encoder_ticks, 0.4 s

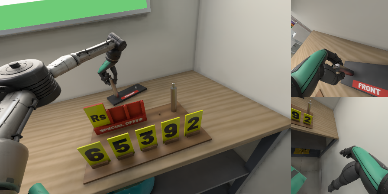R joints 102 118 -16 136 133 -96 27, 248 -291 274, 0 0 -100, 99 17 0, 96, tips 15 -12 123, 21 106 124, 4 106 125, -13 107 122, -28 104 102. L joints 129 50 -110 59 69 -106 105, 608 520 115, 2 -2 -100, 26 -97 3, 17, tips 15 -32 124, 23 -64 125, 5 -63 124, -9 -40 59, -21 -40 53. Torso joints 125. Base. Head 30 18. Camera 212 46 357, 70 48 -53, 48 -87 -15
3206,3387,1867,3599,3566,954,2353,96,15,-12,123,21,106,124,4,106,125,-13,107,122,-28,104,102,3519,2619,794,2715,2833,844,3244,17,15,-32,124,23,-64,125,5,-63,124,-9,-40,59,-21,-40,53,125,0,0,2048,2389,2253

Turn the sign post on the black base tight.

3204,3386,1870,3598,3566,954,2353,96,15,-12,123,21,106,124,4,106,125,-13,107,122,-28,104,102,3601,2825,785,2966,2806,1106,2803,2,18,-58,114,21,-51,120,5,-52,119,-10,-41,57,-21,-41,52,125,0,0,2048,2389,2253
